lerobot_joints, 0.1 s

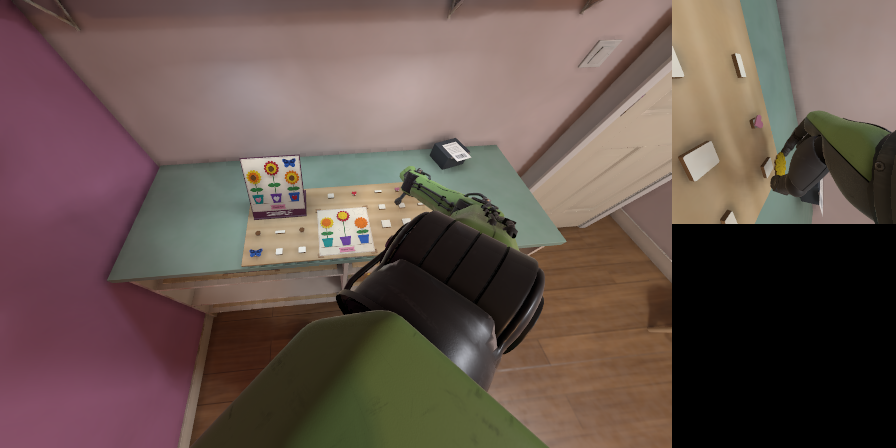R joints -9 53 55 -32 28, 305 -742 51, -29 -59 -75, 90 -44 0, 20, tips 15 23 124, 16 70 125, 7 45 63, -10 43 56. Torso joints 814. Base. Head -46 57. Camera 98 -51 756, 37 -39 -84, -72 -69 0
{"j1.pos": -9.0, "j2.pos": 53.3, "j3.pos": 55.1, "j4.pos": -31.6, "j5.pos": 28.1, "grip.pos": 21, "thumb_x.pos": 14.6, "thumb_y.pos": 22.5, "thumb_z.pos": 124.3, "index_x.pos": 15.7, "index_y.pos": 69.9, "index_z.pos": 125.5, "middle_x.pos": 6.5, "middle_y.pos": 45.2, "middle_z.pos": 62.6, "ring_x.pos": -9.9, "ring_y.pos": 42.8, "ring_z.pos": 56.2, "t1.pos": 814.4, "forward.pos": 0.0, "left.pos": 0.0, "turn_left.pos": 0.0, "pan.pos": -46.3, "tilt.pos": 57.5}

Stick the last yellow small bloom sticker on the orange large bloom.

{"j1.pos": -14.2, "j2.pos": 53.9, "j3.pos": 66.2, "j4.pos": -38.6, "j5.pos": 30.1, "grip.pos": 5, "thumb_x.pos": 15.0, "thumb_y.pos": 28.1, "thumb_z.pos": 123.2, "index_x.pos": 15.7, "index_y.pos": 64.4, "index_z.pos": 124.4, "middle_x.pos": 6.5, "middle_y.pos": 44.2, "middle_z.pos": 64.5, "ring_x.pos": -9.9, "ring_y.pos": 42.3, "ring_z.pos": 57.7, "t1.pos": 814.4, "forward.pos": 0.0, "left.pos": 0.0, "turn_left.pos": 0.0, "pan.pos": -46.2, "tilt.pos": 57.5}
